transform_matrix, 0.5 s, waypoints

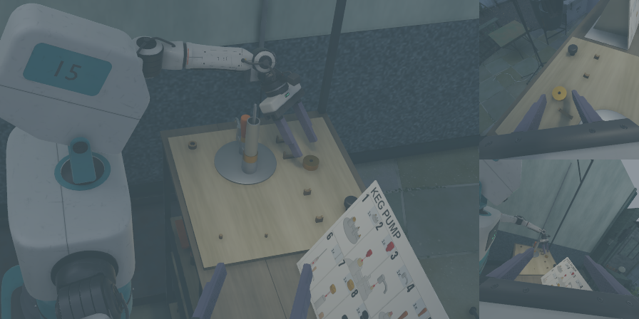R 318 -332 1323, 48 86 -13, 85 -43 31, 128. L 654 331 921, 39 -47 -79, -77 -64 0, 65. Base. Camera 72 -948 2212, 21 68 -70, 97 -25 6
right matrix: -0.210 0.849 0.485 0.318 0.259 -0.430 0.865 -0.332 0.943 0.307 -0.130 1.323; gripper: 0.128
left matrix: 0.506 -0.770 0.389 0.654 -0.610 -0.638 -0.470 0.331 0.610 0.001 -0.792 0.921; gripper: 0.065
base: 0.000 0.000 0.000

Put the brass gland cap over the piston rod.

right matrix: -0.209 0.849 0.485 0.318 0.259 -0.430 0.865 -0.332 0.943 0.307 -0.130 1.323
left matrix: 0.507 -0.770 0.389 0.672 -0.610 -0.639 -0.469 0.309 0.609 0.001 -0.793 0.882
